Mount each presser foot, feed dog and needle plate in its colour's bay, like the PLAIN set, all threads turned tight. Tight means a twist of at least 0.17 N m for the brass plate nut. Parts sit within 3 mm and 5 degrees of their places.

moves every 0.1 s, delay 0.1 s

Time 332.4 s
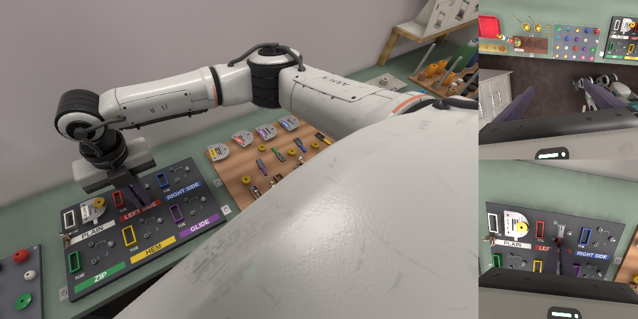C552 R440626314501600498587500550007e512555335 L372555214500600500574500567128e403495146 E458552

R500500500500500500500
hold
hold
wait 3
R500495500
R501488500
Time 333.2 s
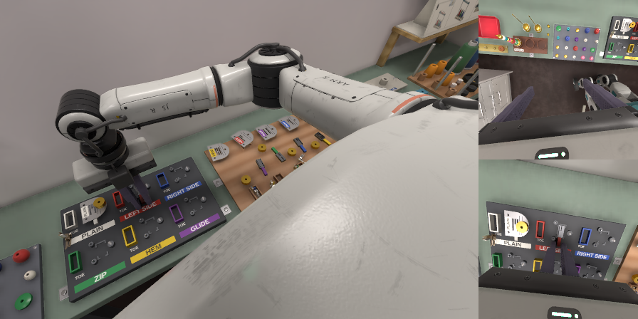C552 R440626314501600498586500550014e512555335 L372555214500600500574500567128e403495146 E458552

R503480502500502500500
R508476507500505500540
R518482516500512500540
R530493526500520500540
R539499535500526500540
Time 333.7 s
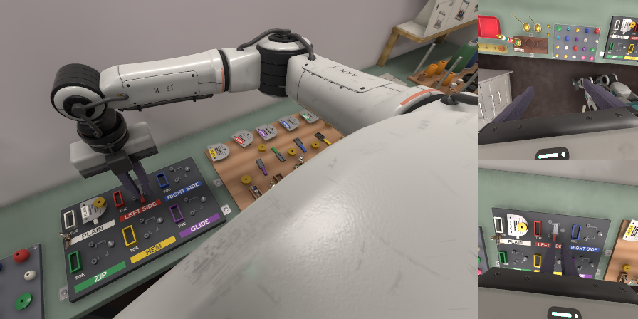C552 R444617317500600499591500542014e517551338 L372555214500600500574500567128e403495146 E458552

R544500540500529500540
R547500541500531500532
R547500541501531500500
R547502542501531499500
R547504542500531499500
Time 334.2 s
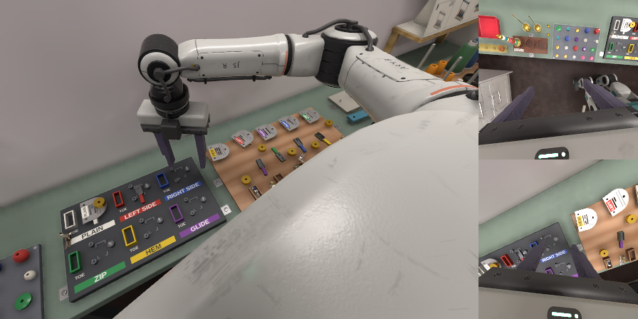C552 R468616338498600499599502489067e544550344 L372555214500600500574500567128e403495146 E458552

R547506542500531499500
R546507540500530499500
R541507536501527499500
R535506531501522500500
R523504521501515500500
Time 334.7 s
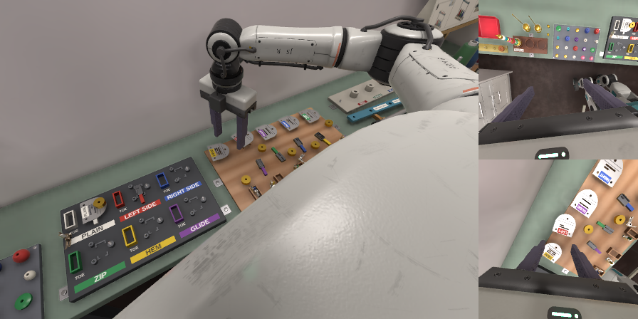C552 R493619360499600500578501437067e566549341 L372555214500600500574500567128e403495146 E458552

R511502510500508499500
R504501504
hold
R500500500
hold
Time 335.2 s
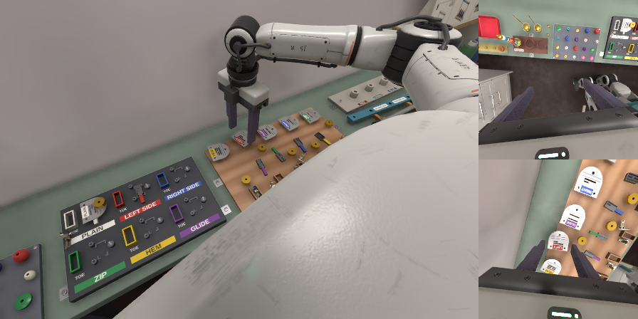C552 R500620366500600500567500426067e570548340 L372555214500600500574500567128e403495146 E458552

hold
hold
R499502500
R499505500
R500510500
R500513500
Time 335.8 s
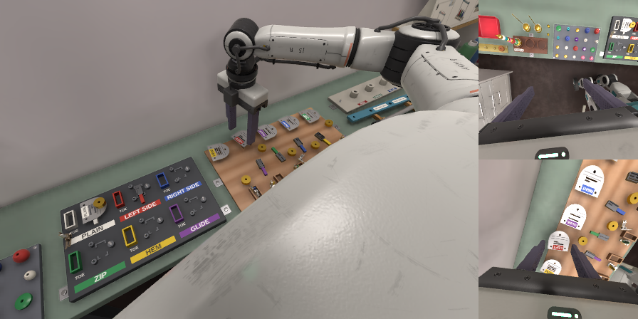C552 R499622366500600500568500426067e570549340 L372555214500600500574500567128e403495146 E458552

R500510500
R500506500500500501500
R500503500
hold
hold
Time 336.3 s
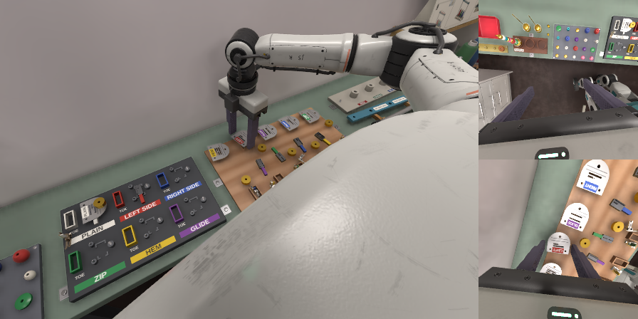C552 R499626366499600500568501426067e570550340 L372555214500600500574500567128e403495146 E458552

R500500500500500500495
Re500496501
hold
R500499500500500500495
hold
R498499502500500500495
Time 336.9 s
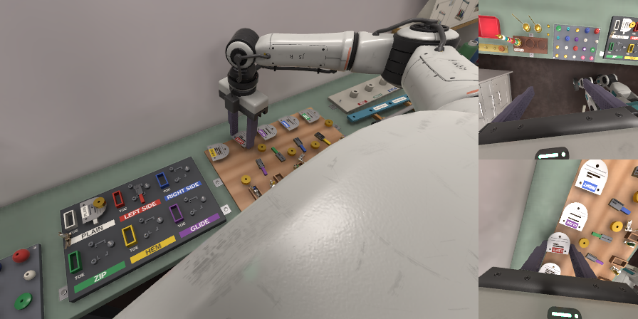C552 R499626366500600500568500426058e570549340 L372555214500600500574500567128e403495146 E458552

hold
hold
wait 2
R498494502
R496488501
R488478494501501500500
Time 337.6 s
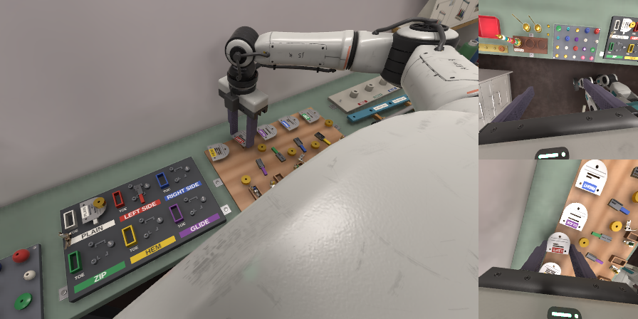C552 R499624366500600500567500426057e569549340 L371555214500600500574500567128e403495146 E458552

R478472485500502500500
R464477475500504500500
R452488467500505500500
R446496463500505500500
R444499462500505500500
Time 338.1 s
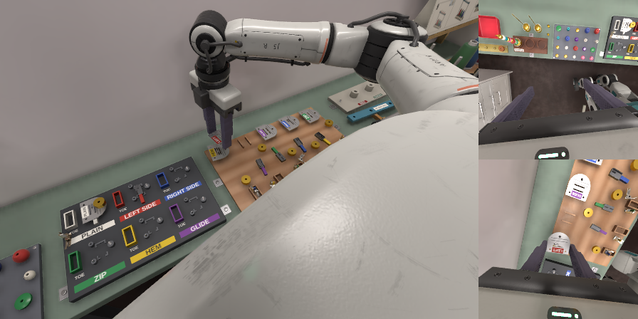C552 R481614354499600501563501422057e559548343 L371555214500600500574500567128e403495146 E458552

R443500461500506500500
R443500461500506500500e443503495
R443500461499505501500
R444499462499505501500
R450501466500505501500
